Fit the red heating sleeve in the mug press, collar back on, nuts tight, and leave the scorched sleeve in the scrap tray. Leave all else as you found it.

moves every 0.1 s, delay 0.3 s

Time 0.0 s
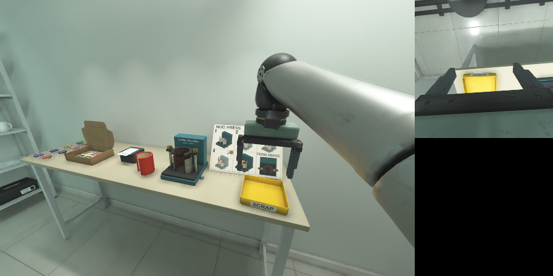C518 R537551331500600499404500529110e544532250 E517518

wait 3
Re500497498
hold
R500501500e500493496
Re500490495
Re499489495
Re499490495
Re500488495
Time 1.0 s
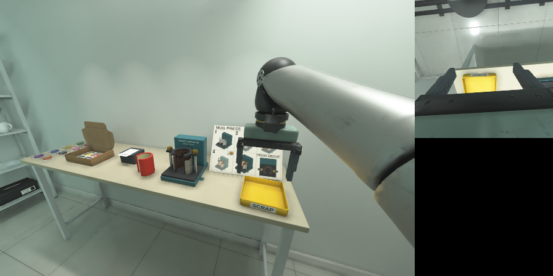C518 R537554331500600499404500529110e544531248 E517518

Re500487495
Re500486495
Re500484494
Re499483494
Re499482495
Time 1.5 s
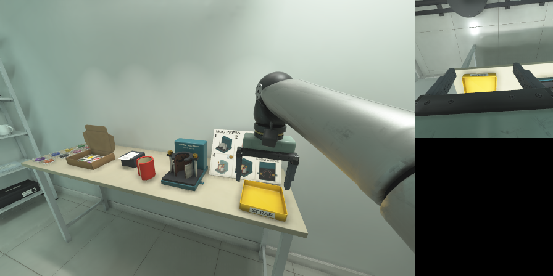C518 R537561331500600499404500529110e544531246 E517518

Re500482495
Re500481495
Re500480495
Re500480496
Re499480497
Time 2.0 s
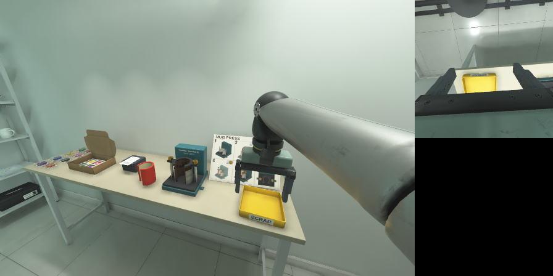C518 R537571331500600499404500529110e544531243 E517518

Re499480497
Re500480498
Re500480498
Re500480499
Re500480499
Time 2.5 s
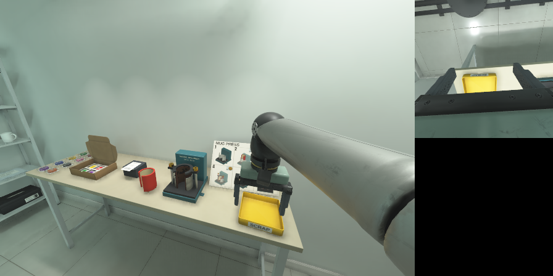C518 R537582331500600499404500529110e543531241 E517518

Re500480500
R500500500e500480500
Re500480501
Re500480501
Re500480502
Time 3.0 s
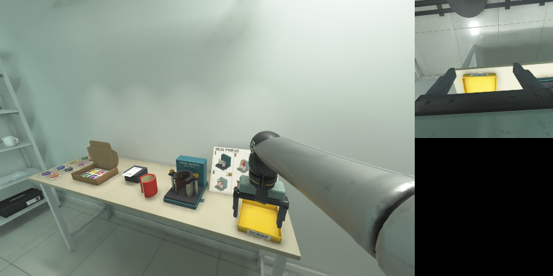C518 R537594331500600499404500529110e543531241 E517518

Re500480502
Re500480503
Re500480503
Re500480504
Re501480504
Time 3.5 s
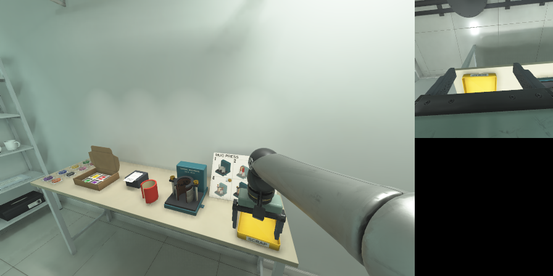C518 R537605331500600499404500529110e543531242 E517518

Re501480505
Re500480505
Re500480506
Re500483505
R500499500e500486505
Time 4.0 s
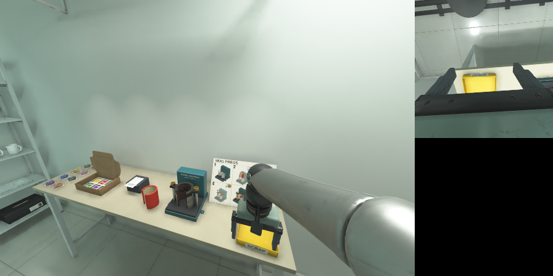C518 R537616331500600499404500529110e544531245 E517518

Re501488504
Re501490504
Re500491503
Re500492503
hold
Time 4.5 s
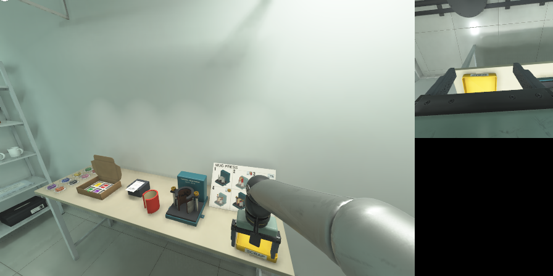C518 R537624331500600499404500529110e544531247 E517518

Re500495502
hold
hold
hold
hold
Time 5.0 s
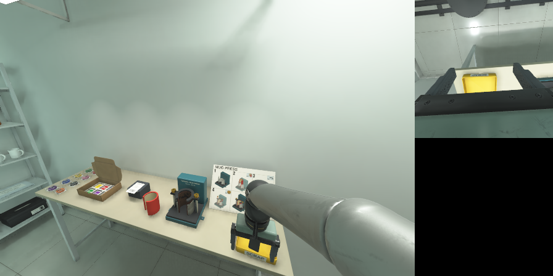C518 R537627331500600499404500529110e544531249 E517518

B500501500
B500506500
B500514500
B500523500
B500531500
B500538500
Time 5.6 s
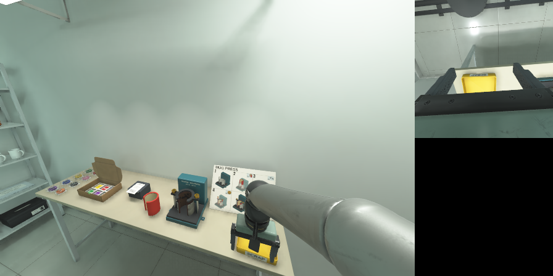C518 R537627331500600499404500529110e544531249 E517518

B500545500
B500551500
B500556500
B500560500
B500564500
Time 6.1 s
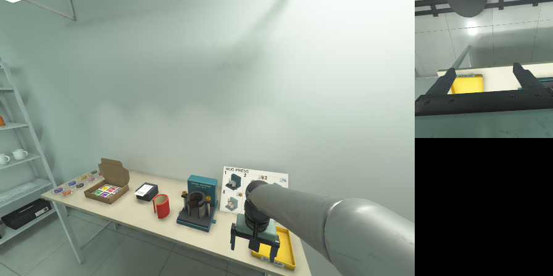C518 R537627331500600499404500529110e544531249 E517518

B500566500
B500568500
B500569499
B500568499
B500566500
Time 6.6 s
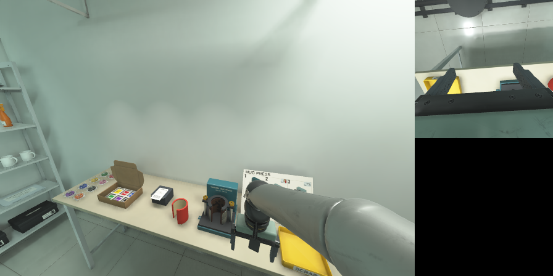C518 R537627331500600499404500529110e544531249 E517518

B500563500
B500560500
B500556500
B500551500
B500545500
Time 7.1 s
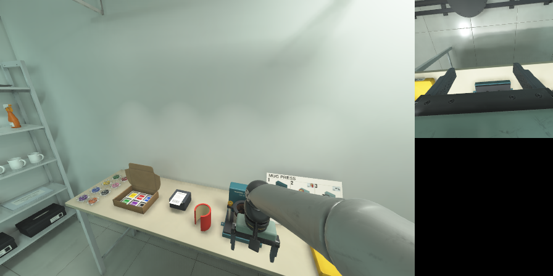C518 R537627331500600499404500529110e544531249 E517518

B500538500
B500530500
B500522500
B500515500
hold
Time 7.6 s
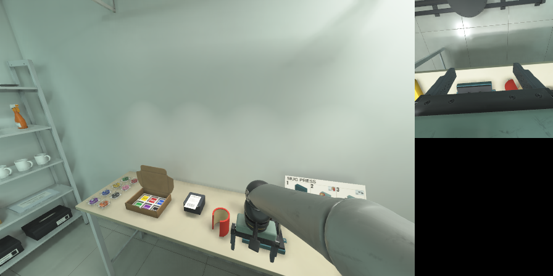C518 R537627331500600499404500529110e544531249 E517518

hold
hold
hold
hold
hold
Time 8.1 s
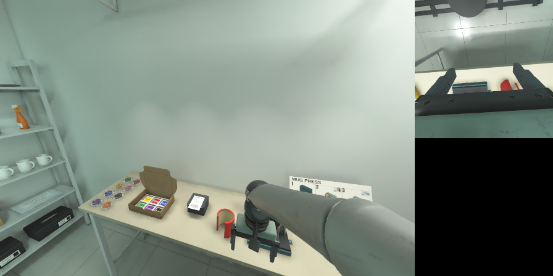C518 R537627331500600499404500529110e544531249 E517518

E499501
E485512
E458536
E427562
E408579
E408579
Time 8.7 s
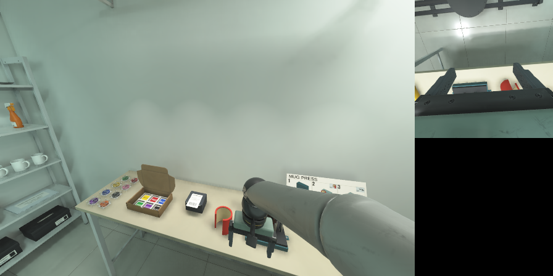C521 R530626333500600499403500523110e542530251 E514522

E431560
hold
hold
hold
hold
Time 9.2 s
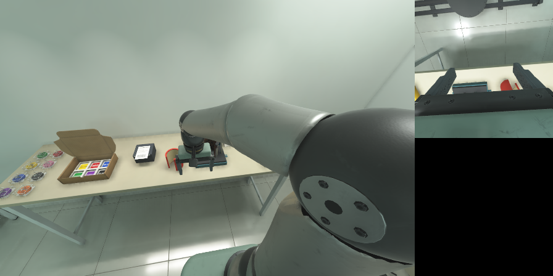C542 R486618338500600499402500481110e529523268 E490542

hold
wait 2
R499502510500512500460
R498505523500526500460
R496508537500540500460
R495509546500551500471
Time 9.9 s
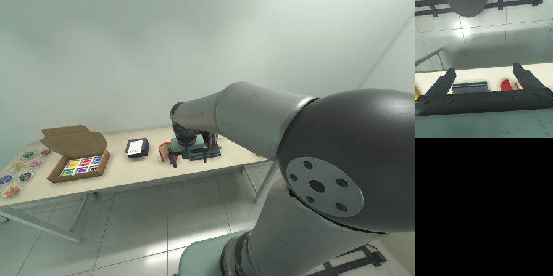C543 R483618340500600500401500487108e528522271 E489543

R495510550500556500500
R495510551501557500500
R495510551501557500500
R495510551501558500500
R495510551501558500500
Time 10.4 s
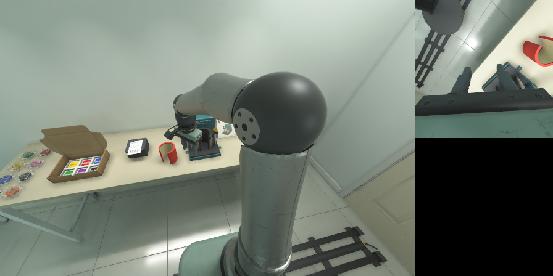C543 R481623364501600499432501573048e520527292 E489543

R495510550501557501500
R495510550501557501500
R495510550501557500500
R495509548501554500500
R495508543501548500500
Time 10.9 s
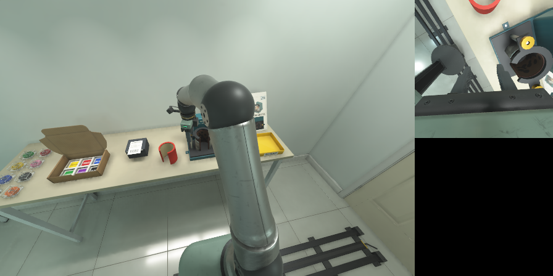C543 R478629392500600499536501593048e508539313 E489543

R497506532501536500500
R498504519501522501500
R499501508501510501500
hold
R499500500500500500500
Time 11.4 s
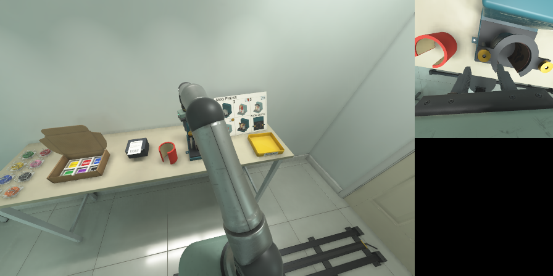C543 R476633412500600500591500541048e499554327 E489543

R500500500
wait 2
R499510501500497500500
R497520502500495500500
R497524503500495500500
R499522502500497500500
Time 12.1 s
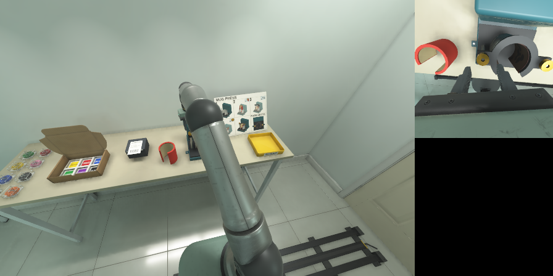C543 R476633413500600500592500539048e498555328 E489543

R500517501
R500513500
R500507500
R500503500
hold
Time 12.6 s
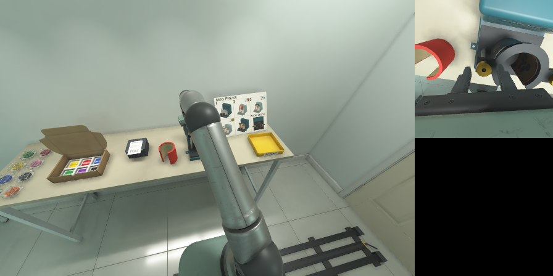C543 R475645414500600500589500545048e497559330 E489543

R500500500500499500460
R500499500500499500460
R500499500500500500460
hold
hold
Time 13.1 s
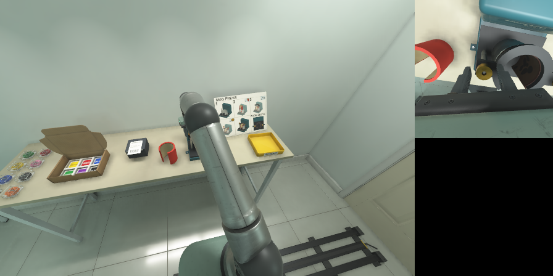C543 R475646414500600500589500546028e497559331 E489543

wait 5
R500499500500476500500
R500499499500451500500
R499498499500444500500
R499498499500444500500
R499498499500443500500
R499498499500443500500
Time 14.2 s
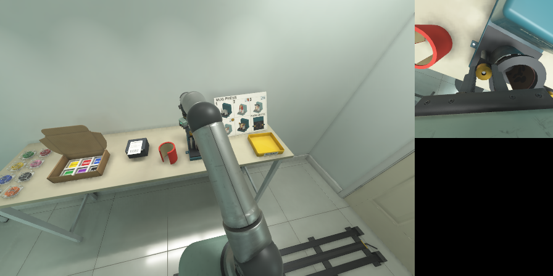C543 R475646414500600500558500581028e501559332 E489543

R499498499501443500500
R499498499501443500500e516499505
R499498499500443500500
R499498499500443500500
R499498499500443500500
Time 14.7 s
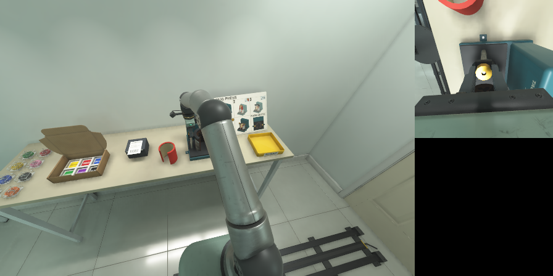C543 R475646414500600500454500589028e508558334 E489543

R499498498500443500500
R499498498500443500500
R499498498500443500500
R499498498500443499500
R500498498500443499500
